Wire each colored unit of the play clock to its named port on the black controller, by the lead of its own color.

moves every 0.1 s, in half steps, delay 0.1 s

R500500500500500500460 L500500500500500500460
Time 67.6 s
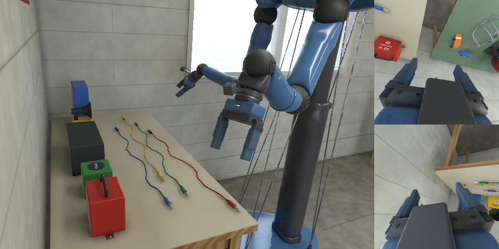C519 R488605714436570532498540408094e584573642 L530574412473591468560490420094e593555486

R499502488508494494460 L503510508495508496460
R501504468521486488460 L505526518486520490460
R498508443529480483500 L508536526479530483460
R497512423533478478460 L512542528478538478460
R495514410535476474460 L512544528478540474469
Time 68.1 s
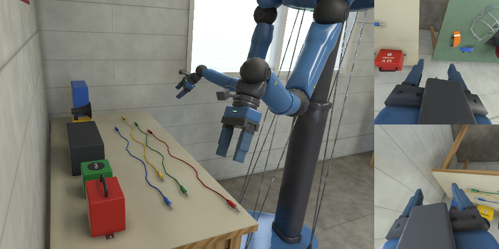C519 R488607705439570537513555417067e587574638 L531580417476589462543475413056e595559491

R494514401534474472472 L510544529477538472500
R494514398533474471500 L510542529478538471500
R496516397532474472500 L510544529480538470500
R496516397530472470500 L510544529481536467500
R494516398529472468500 L513542530482534466500
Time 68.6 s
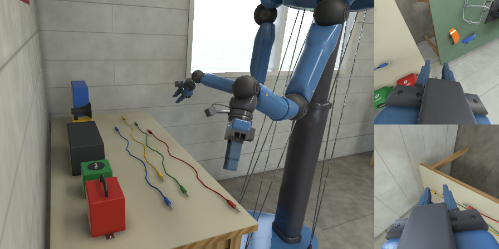C519 R487611677448572546548569446032e595574632 L534592425484586452499451413032e600565503

R494516398528474467500 L513542530484534465500
R496516397527474465500 L510544529486534464500
R496516397525472466500 L510544529489534462500
R494516398523472466500 L513542530491532461500
R494516398522472464500 L514544532492532460500
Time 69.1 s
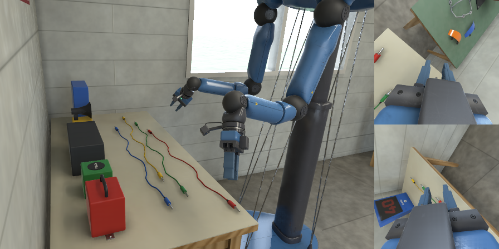C519 R486615648458573554579559482032e590574631 L537604433497582443453449428032e603569511

R495518395521472462500 L511542531494532458500
R495520395519472461500 L511542531496530457500
R494520398517472460500 L512542533498530458500
R496520407517472460500 L513542534503528457500
R498520417515472461500 L513542534504528456500
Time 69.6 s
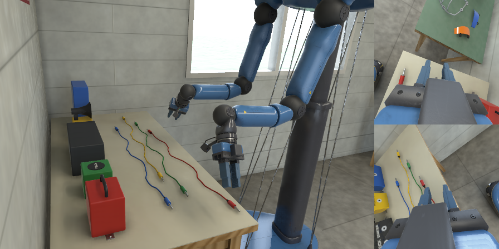C519 R485620622468574559594531512032e576572622 L540615441510578439420470448032e604570515

R498516436513474465500 L511534531503524462500
R500512457507480471500 L511526527504518471500
R501508476504488481500 L507516517504512481500
hold
L501500502
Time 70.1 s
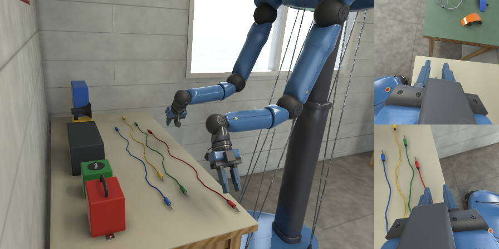C519 R485624607477575562594500534032e565567612 L543624448523575438406500465032e602569517

hold
hold
B501499500
B505495501
B510490503
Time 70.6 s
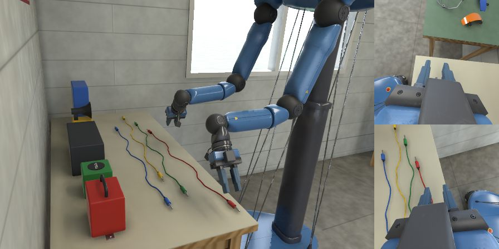C519 R484624607477575562594500534032e564567612 L543624449523576439406500465032e602569517

B514484504
B518480505
B522476506
B526473507
B529469508
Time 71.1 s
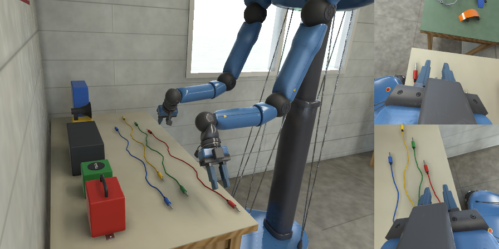C519 R471624611476575561593500536032e553567617 L533624454524576439407500463032e592569523

B531467508
B532465509
B533465509
B534464509
B535464509
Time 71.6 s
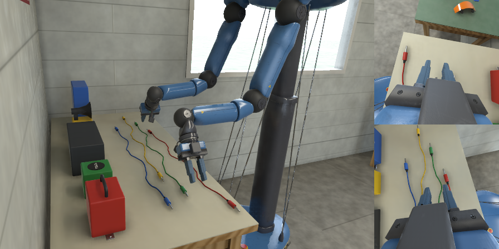C519 R448624618474575560592500539032e530567627 L514624463526575440408500460032e572569533

B534464509
B532466509
B529468508
B527471507
B524474507
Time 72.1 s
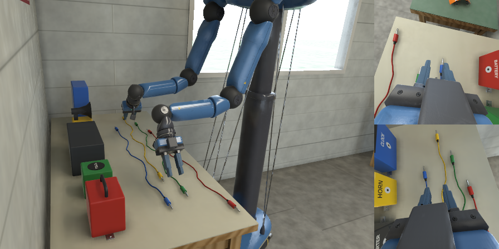C519 R423624624472575560591500542032e505567636 L495624472528575441410500457032e550569544

B521478506
B516482505
B512487503
B508492502
hold
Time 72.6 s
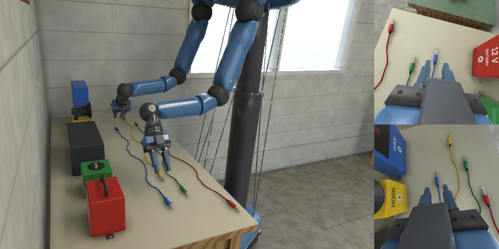C519 R410624627471575559590500544032e490567641 L485624476530575441411500455032e537569550

hold
hold
hold
hold
hold
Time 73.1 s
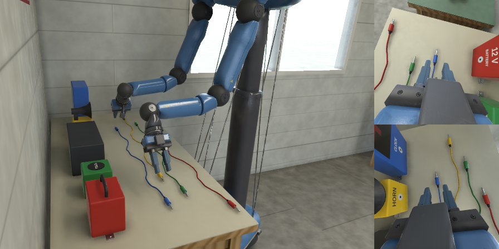C519 R411624627471575559590500544032e489567641 L485624476529576441411500455032e536569550

R497514502 L497512502
R499524503 L498524504
R501526502 L499528503
R501526502 L499526503
R499520503 L499520503
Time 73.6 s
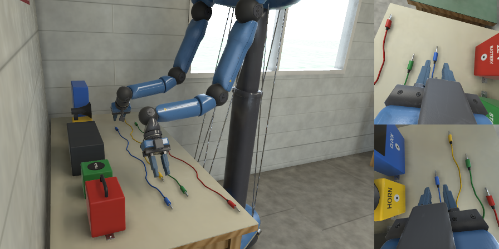C519 R410628627471575559590500544032e488566641 L484628477530575441411500455032e535569550

R499512503 L499512503
R498506501
R500502500 L500502500
hold
R500500500500498500500
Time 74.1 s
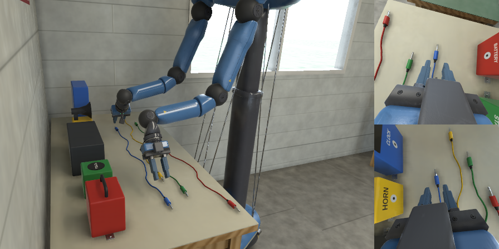C519 R410632628471575559590500544032e488566640 L484632477530575441411500455032e535569550

R500500500
hold
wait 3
L503498501
hold
hold
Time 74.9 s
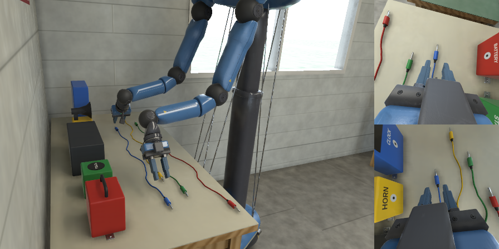C519 R410632628471575559589500545032e488566640 L484631477529575441411500455032e535569550

L500500500
hold
R497506507 L504508495
R492520517 L510522486
R489530524 L514530478
R489532527 L515534476
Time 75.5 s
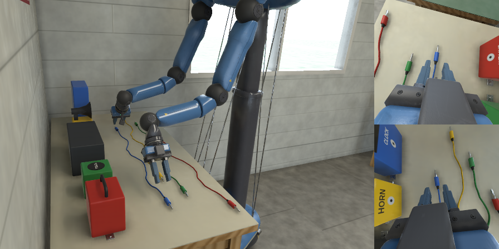C519 R409635630471575559590500545032e487566641 L486635475530575441411500455032e535569549

R489532527 L515534476
R489534524 L513534477
R490534521 L512532478
R492530520 L509530482
R494522513 L506524487
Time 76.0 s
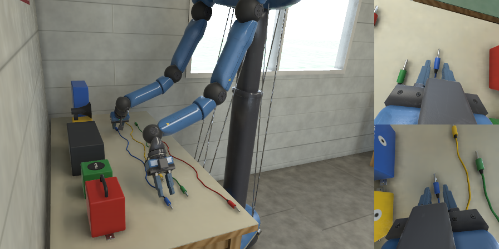C519 R405644637471575559590500544032e483565641 L490644468530575441411500455032e532567545

R496516508499500498500 L504516492
R498510504 L502508496
hold
hold
R500498500500500500468 L502500499500500500468
hold
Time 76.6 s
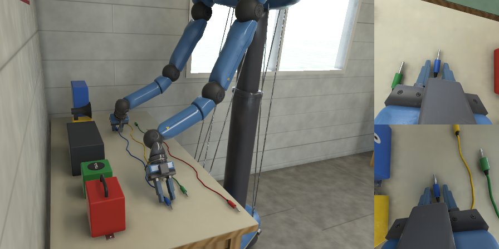C519 R405648638471576559590499544032e480563640 L490648467530575441411500455032e530566542

L500498500
hold
hold
hold
hold
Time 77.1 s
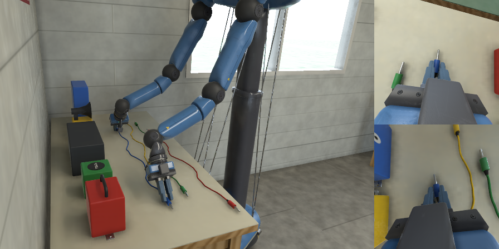C519 R405647638471576559590499544015e480563640 L490647466530575441411500455015e530566542

hold
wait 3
R503498501
hold
hold
R500500500
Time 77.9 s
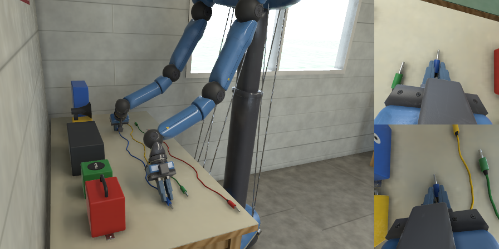C519 R405647638471576559590499544014e481563641 L490647466530575441411500455015e530566542

R500496500 L500496500500502500500
R497478499500494500500 L500480500498508501500
R497458499502486499500 L497458499499514503500
R500444500502480499500 L497430502499520503500
R501436502503478498500 L493412504498524504500
R499432503503476498500 L488404511497526502500
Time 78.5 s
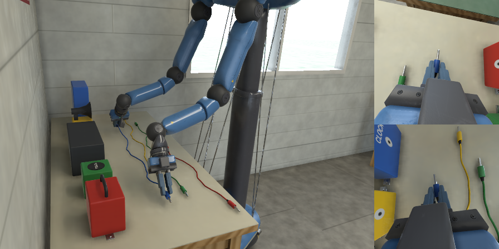C519 R404639638466576556585499553014e488567645 L489638466522576439406499465015e538569548

R494434502503474498500 L481400518497526502500
R492436503503474498500 L471406532498526504500
R491434504505474497500 L464414543499526503500
R490436507505476497500 L456422556499526503500
R488436508503476498500 L451432567501528504500
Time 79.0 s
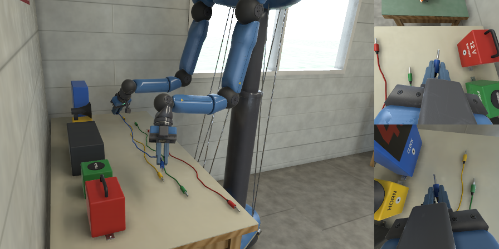C519 R403621639456575549569495572014e497571651 L483612474503575434401495489015e548573556

R486436512504474499500 L449446575501528504500
R482438517504474499500 L443456581501526504500
R478442522503476498500 L441466585499526503500
R474446527503476498500 L441476588499528503500
R472454533504474499500 L441484588501528504500
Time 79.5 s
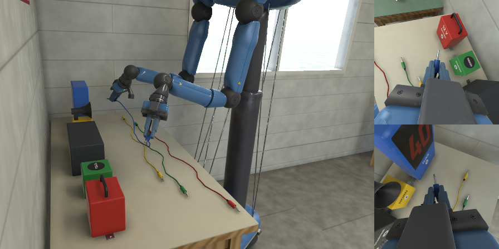C519 R399603642446575539550491586014e500572655 L468598495483575435402491515015e550573561

R468464538504474499500 L440492590503528505500
R465478545504474499500 L441498592503528505500
R463494549504474499500 L441504592502526503500
R463514546504476499500 L443512591502526503500
R466528542504476499500 L444520593502528503500
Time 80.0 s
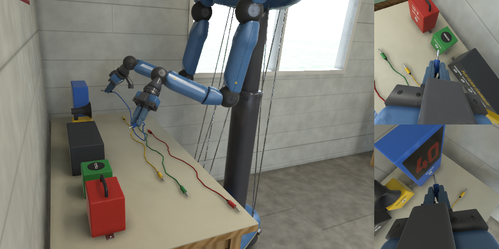C519 R390595652439574528529487595014e499572658 L453595517466574442408488538015e548573563

R470540537504474499500 L445526590503528505500
R475548531504474499500 L445532590503528505500
R481552525504474499500 L448542588502528503500
R483556521503474501500 L452550583504528502500
R485560517503476501500 L455558576505528504500
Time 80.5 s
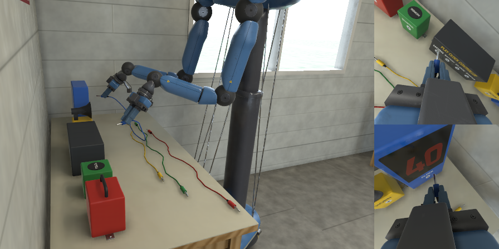C519 R381606663435574516505483598014e499572662 L437603542450574454422484560015e545573566

R487560513506476501500 L457566572505528504500
R489560509506474501500 L463578563504528502500
R492562506504474499500 L467584551504526502500
R491564501503474501500 L474582537504526502500
R490562499503474501500 L478572524504528502500
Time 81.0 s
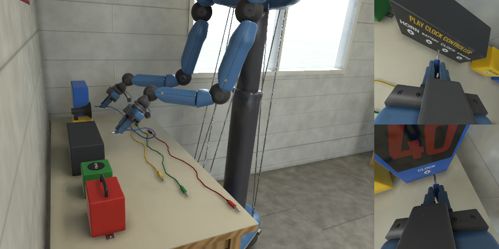C519 R377625667432573501479479595014e496572664 L424623563438573473442480579015e539571568

R488548496506476501500 L481556511506526501500
R484532491506480501500 L483538499506522501500
R486516493503488501500 L486518493503512501500
R491506494 L490506492500504500500
R495500496
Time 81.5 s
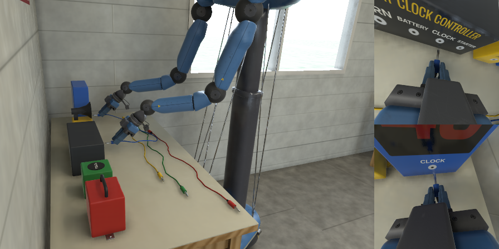C519 R374636665432573491461475589014e489570665 L419637567433573489460476588015e534570567

hold
L500500500
hold
hold
hold
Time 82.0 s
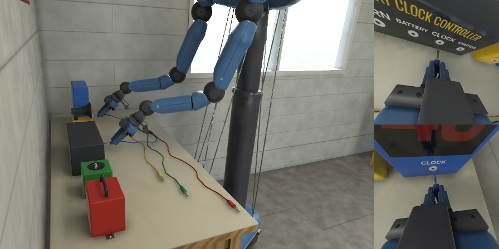C519 R373637665432573490461475589014e488569665 L418637566433573489460477589015e533570567

R495502496499498498500 L492498496
R490502492 L484498494
R484500491 L481500493
R486500493 L484500494
R486498493 L486500493
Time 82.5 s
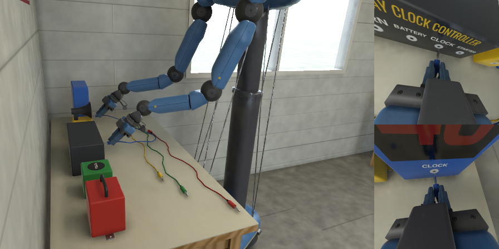C519 R370637663433573489460476588014e485568665 L414637565433573489460477589015e530569567

R486498493 L487498492
R483498492 L484498491
R482498491 L480498492
R475500488 L474500491
R469500487 L469500487
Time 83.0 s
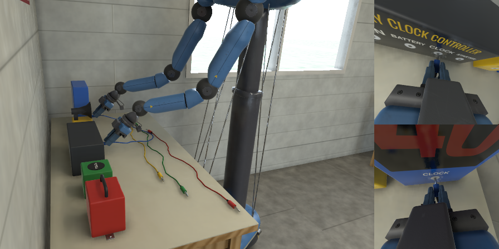C519 R366637661433573489460476588014e480566665 L410637562433574489460477589015e525566566

R467500486 L466496484
R464498483 L461496485
R463500484 L458496484
R468500485 L464496486
R469500487498498504500 L472498490
